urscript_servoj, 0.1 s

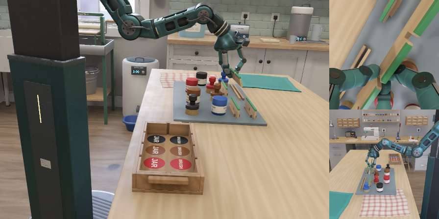R joints 80 30 81 11 -60 166, 207 -560 998, 8 -21 -98, -39 90 -22, 2, tips 0 -15 150, 6 3 151, -6 3 151. Torso joints 791. Base. Camera -877 -729 1251, 87 34 -35, 38 -92 4
servoj([1.3894, 0.5188, 1.4200, 0.1965, -1.0396, 2.8949])
rq_move(252)
set_thumb([0.000, -0.015, 0.150])
set_index([0.006, 0.003, 0.151])
set_middle([-0.006, 0.003, 0.151])
set_torso([0.791])
set_base([0.000, 0.000, 0.0000])

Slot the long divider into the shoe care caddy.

servoj([1.3993, 0.4742, 1.4811, 0.2277, -1.0140, 2.8688])
rq_move(245)
set_thumb([0.000, -0.005, 0.145])
set_index([-0.012, -0.008, 0.138])
set_middle([0.012, -0.008, 0.138])
set_base([0.000, 0.000, 0.0001])
